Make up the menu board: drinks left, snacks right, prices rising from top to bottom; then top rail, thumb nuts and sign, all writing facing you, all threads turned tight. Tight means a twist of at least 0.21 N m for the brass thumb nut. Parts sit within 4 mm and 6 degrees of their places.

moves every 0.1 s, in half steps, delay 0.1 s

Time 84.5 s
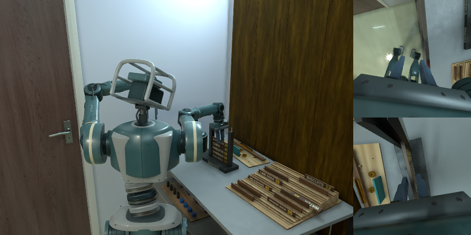C519 R570690695511598486416501446021e514633646 L467639660500600500600500501036e398595633

R500494500
R500472500
R500444500
R500410500
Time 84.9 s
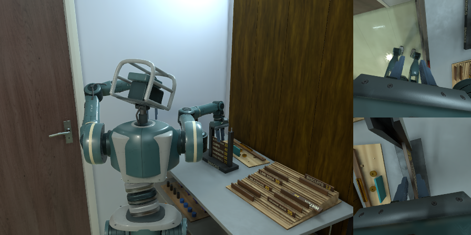C519 R570686695511598486416501446021e514632646 L467639660500600500600500501036e398595633

R502386500
R506374491
R513384475
R535422440
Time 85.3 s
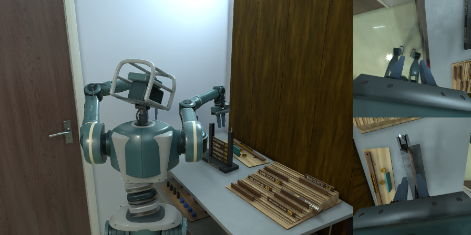C519 R570661693511598486416502446021e516621645 L467639660500600500600500501036e398595633

R555468403
R564490387e478484492
R566498384e493486495
R568500382e507484496
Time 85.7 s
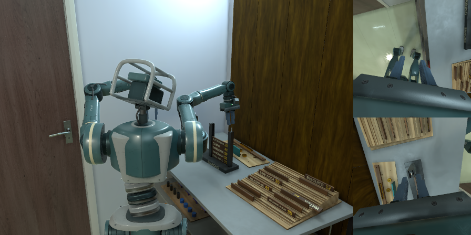C519 R582653672510599486416501446021e512614643 L467639660500600500600500501036e398595633

R568504382498502498500e518486498
R568516382
R566530384
R563548389
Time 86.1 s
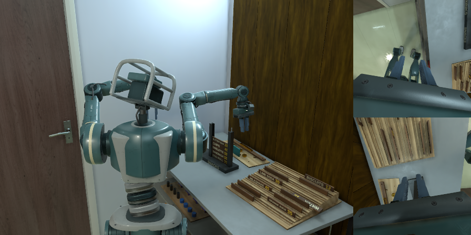C519 R598657643510598485415501447021e518611643 L467639660500600500600500501036e398595633

R560562394
R557568398500502500500
R557568402e571508498
R557572398
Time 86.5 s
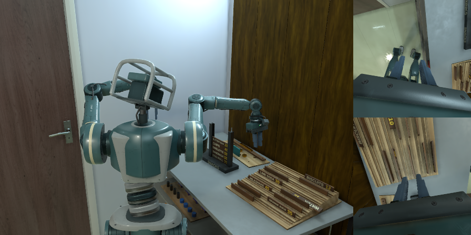C519 R611671620509599486415500448021e532614643 L467639660500600500600500501036e398595633

R555570401
R555570401
R555570401
R555570403
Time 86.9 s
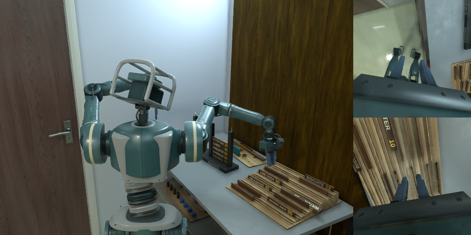C519 R621685601509599485415500447021e547617641 L467639660500600500600500501036e398595633

R555570403498502500500
R551574412
R540576428500500498500
R526568456
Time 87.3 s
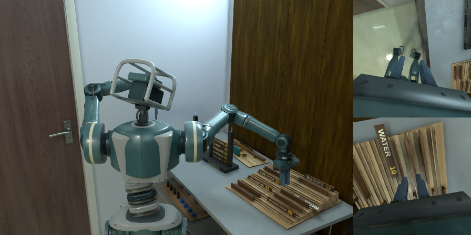C519 R634704579508598485415499448021e571626630 L467639660500600500600500501036e398595633

R509552486
R502530498
hold
hold
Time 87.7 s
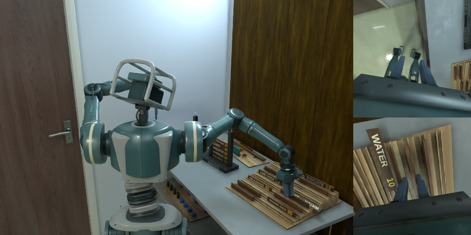C519 R635711577509598485415500448021e574629628 L467639660500600500600500501036e398595633

hold
hold
R500518500
R500538500
R500542500
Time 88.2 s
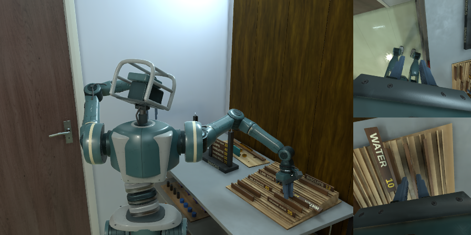C519 R635714577509598485415500448021e575630627 L467639660500600500600500501036e398595633

R500534502500500500479
R500520500
hold
hold
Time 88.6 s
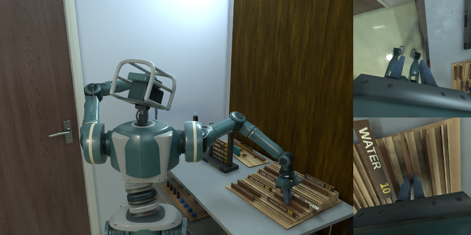C519 R635720577509598485415500448008e576633626 L467639660500600500600500501036e398595633

R500496502
R500476500
R500450502
R497422507500496500500
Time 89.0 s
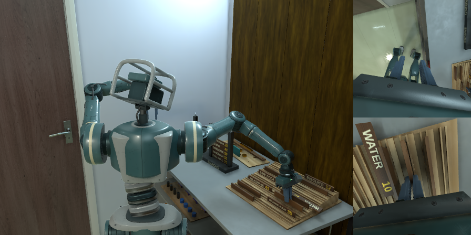C519 R635716577509598485415500448007e576632627 L467639660500600500600500501036e398595633

R490404518500486500500
R473404548500458500500
R458416582500432500500
R449420598500420500500
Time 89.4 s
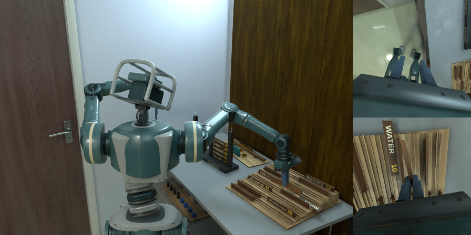C519 R631697584512598487428500430007e568622632 L467639660500600500600500501036e398595633

R447422599500418500500
R447422601500418502500
R447424601498418502500e407438505
R445424601500418500500
